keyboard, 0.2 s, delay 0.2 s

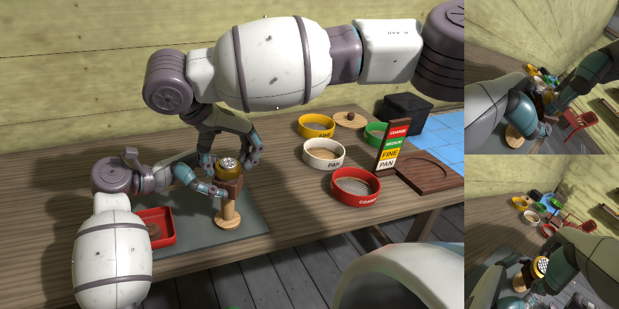R -4 430 572, 0 100 1, 90 -1 43, 64, tips 22 15 154, 30 100 155, 6 99 154. L -8 485 573, 92 26 -30, -30 -1 -95, 52, tips 22 -21 153, 31 -93 155, 5 -93 155. Base. Camera 622, 1 58 82, 100 -1 0

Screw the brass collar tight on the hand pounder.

R> a1 s1 q23 x1 L> x14
